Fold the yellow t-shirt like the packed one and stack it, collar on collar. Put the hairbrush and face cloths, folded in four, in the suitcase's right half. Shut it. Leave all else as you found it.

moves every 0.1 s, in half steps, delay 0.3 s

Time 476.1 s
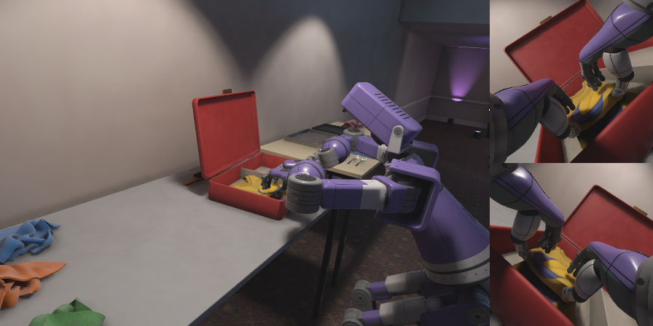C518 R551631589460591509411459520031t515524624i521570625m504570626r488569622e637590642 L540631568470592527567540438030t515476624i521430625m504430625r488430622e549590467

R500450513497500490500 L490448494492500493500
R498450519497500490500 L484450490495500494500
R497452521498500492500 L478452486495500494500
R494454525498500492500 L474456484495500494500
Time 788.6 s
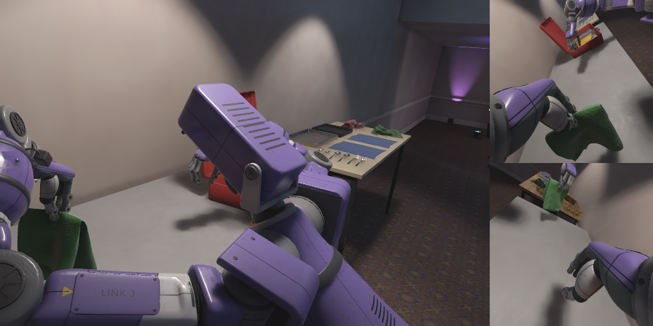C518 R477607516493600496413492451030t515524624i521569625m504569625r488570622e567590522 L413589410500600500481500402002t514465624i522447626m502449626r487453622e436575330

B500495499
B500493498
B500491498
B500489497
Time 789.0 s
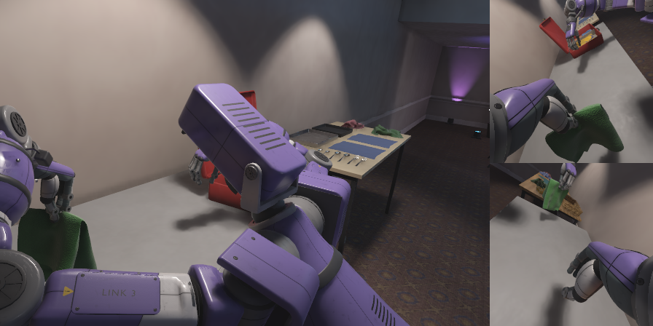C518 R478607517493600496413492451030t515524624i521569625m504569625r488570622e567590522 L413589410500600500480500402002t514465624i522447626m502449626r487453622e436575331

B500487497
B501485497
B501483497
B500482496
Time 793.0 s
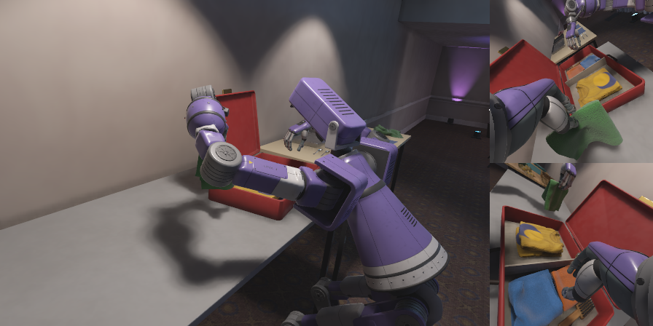C518 R572607644492600498405492470030t515524624i521569625m504569625r488570622e660590631 L487589553500600500461500408002t515465624i522447626m502449626r487453622e492575470

B500464492
B500465492
B500467492
B501468493
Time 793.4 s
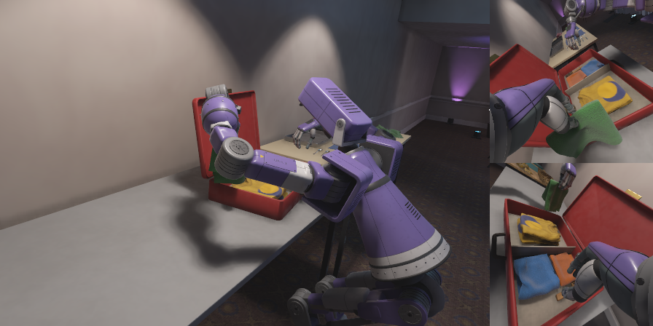C518 R584607658492600498404492472030t515524624i521569625m504569625r488570622e672590642 L497589569500600500459500409002t515465624i522447626m502449626r487453622e501575486

B501469493
B500470494
B500472494
B500474494
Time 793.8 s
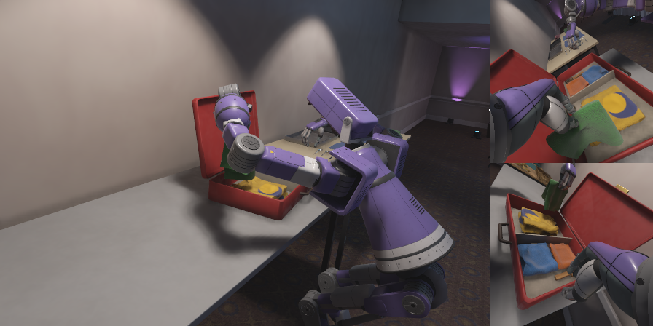C518 R596607670492600498404492474030t515524624i521569625m504569625r488570622e684590652 L507589583500600500457500410002t515465624i522447626m502449626r487453622e509575500

B501475494
B501476495
B500478495
B500480495
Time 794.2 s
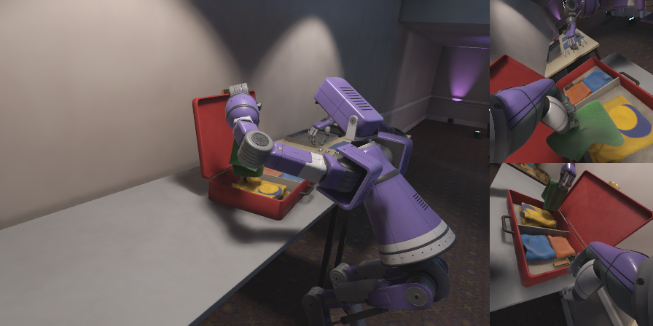C518 R607607680492600498403492476030t515524624i521569625m504569625r488570622e694590661 L516589595500600500455500411002t515465624i522447626m502449626r487453622e516575511

B500481496
B500483497
B500485497
B500487497
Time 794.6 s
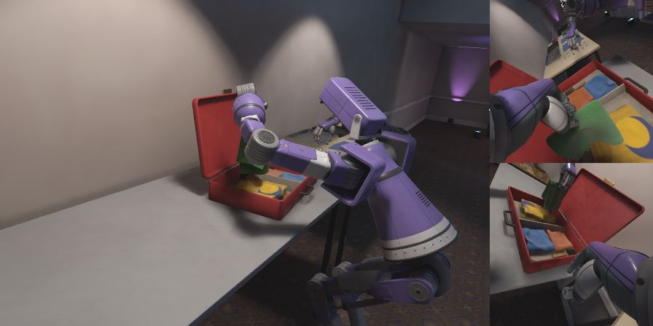C518 R615607687492600498403492478030t515524624i521569625m504569625r488570622e702590667 L523589604500600500453500411002t515465624i522447626m502449626r487453622e522575520

B501488497
B501490498
B500492498
B500494499
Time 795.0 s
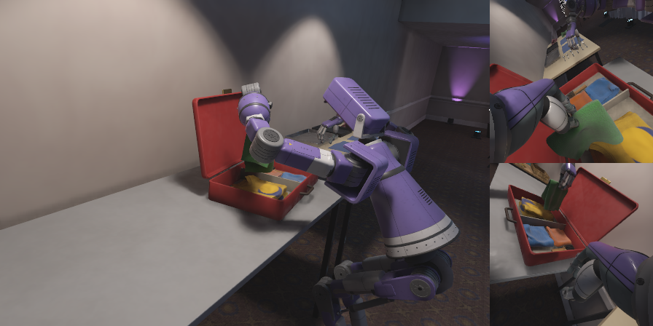C518 R620607693492600498403492478030t515524624i521569625m504569625r488570622e707590672 L528589610500600500453500412002t515465624i522447626m502449626r487453622e526575527

hold
B500498499
hold
hold
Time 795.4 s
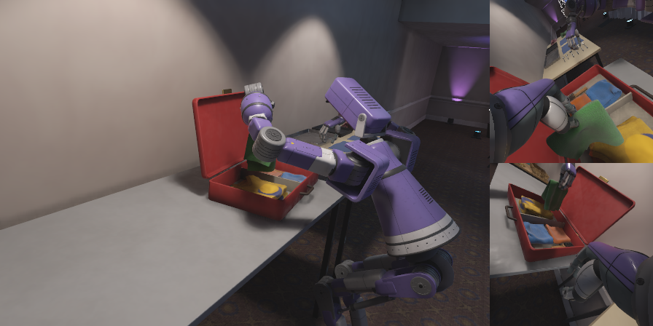C518 R624607696492600498403492479030t515524624i521569625m504569625r488570622e710590674 L530589613500600500452500412002t515465624i522447626m502449626r487453622e528575530

hold
Lt507453472
hold
hold
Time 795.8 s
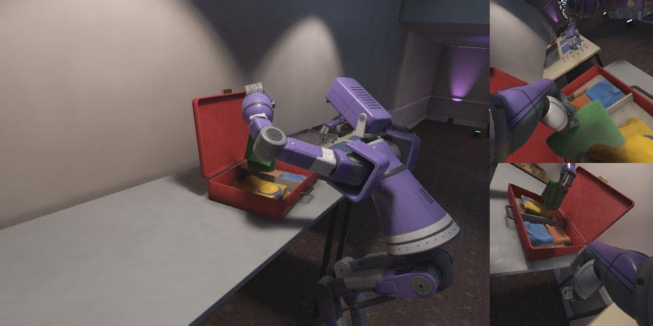C518 R624607696492600498403492479030t515524624i521569625m504569625r488570622e711590674 L531589614500600500452500412002t515465624i522447626m502449626r487453622e528575531

hold
hold
hold
hold
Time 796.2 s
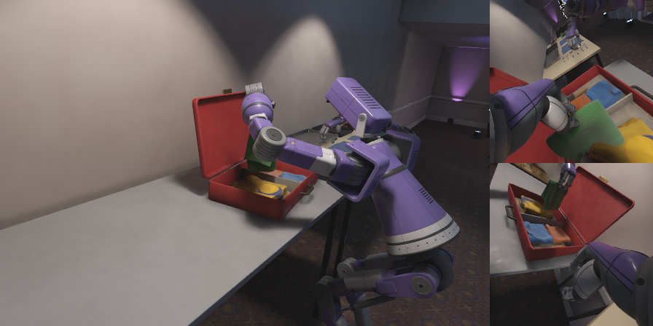C518 R624607696492600498403492479030t515524624i521569625m504569625r488570622e711590674 L531589614500600500452500412002t515465624i522447626m502449626r487453622e528575531

hold
hold
hold
hold
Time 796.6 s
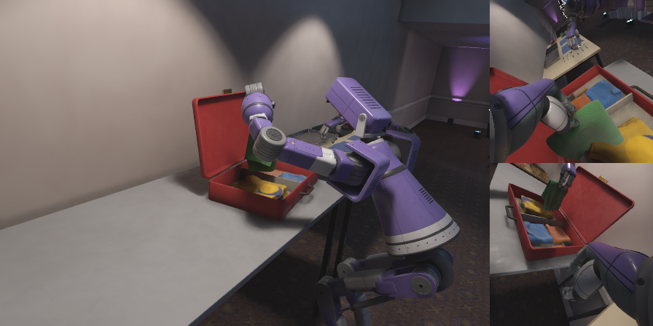C518 R624607696492600498403492479030t515524624i521569625m504569625r488570622e711590674 L531589614500600500452500412002t515465624i522447626m502449626r487453622e528575531

hold
hold
hold
hold
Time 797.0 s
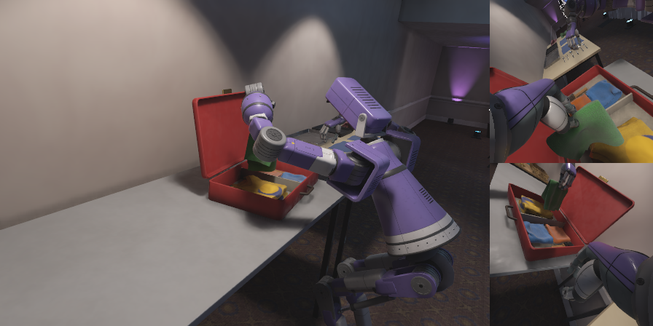C518 R624607696492600498403492479030t515524624i521569625m504569625r488570622e711590674 L531589614500600500452500412002t515465624i522447626m502449626r487453622e528575531

hold
hold
hold
hold
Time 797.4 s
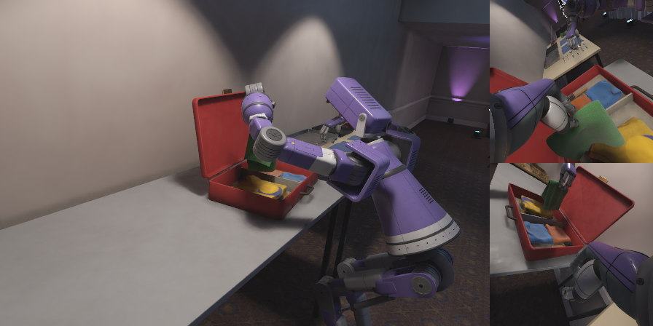C518 R624607696492600498403492479030t515524624i521569625m504569625r488570622e711590674 L531589614500600500452500412002t515465624i522447626m502449626r487453622e528575531

hold
hold
hold
hold
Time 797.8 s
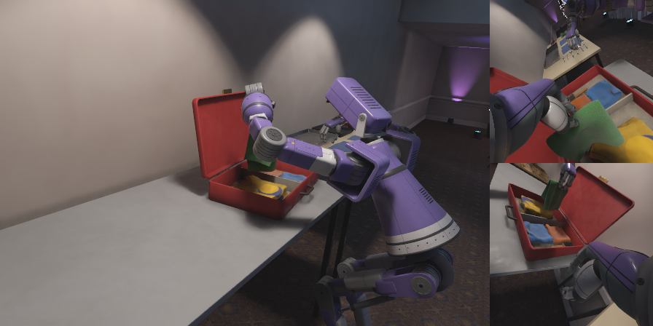C518 R624607696492600498403492479030t515524624i521569625m504569625r488570622e711590674 L531589614500600500452500412002t515465624i522447626m502449626r487453622e528575531

hold
hold
hold
hold
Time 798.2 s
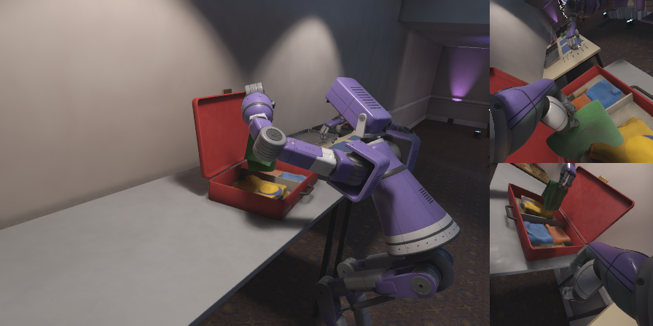C518 R624607696492600498403492479030t515524624i521569625m504569625r488570622e711590674 L531589614500600500452500412002t515465624i522447626m502449626r487453622e528575531

hold
L492502506
L482506513498500501500
L476514523
L474522528497500504500
L479530530494498505500m503516491
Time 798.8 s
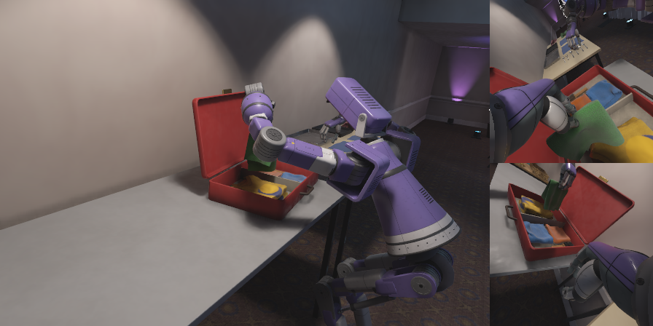C518 R624607696492600498403492479030t515524624i521569625m504569625r488570622e711590674 L530590614500600500452500412002t515465624i522447626m502449626r487453622e528575531

L488536530489498505500
L497538530487498506500
L503538530487500509500
L511538530483500511500
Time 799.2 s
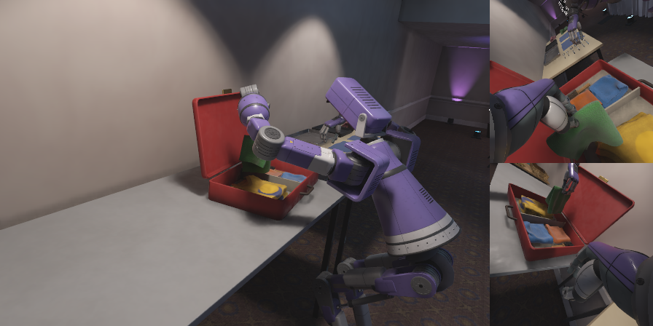C518 R624607696492600498403492479030t515524624i521569625m504569625r488570622e711590674 L525594619498600497453497412002t515465624i522447626m503449626r487453622e528576537

L517538534481500511500e508486547
L518534536481500511500
L519530535481500511500
L520530537480500510500
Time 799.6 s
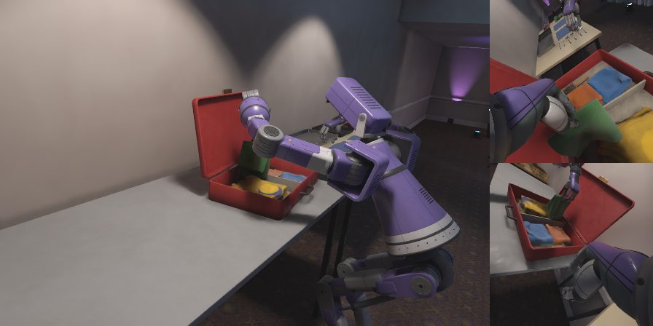C518 R624607696492600498403492479030t515524624i521569625m504569625r488570622e711590674 L525602625493599487453485413002t515465625i522447626m504449626r487453622e528577545

L521530539480500510500
L521528539481500511500
L522528536483500511500
L521530534487500509500
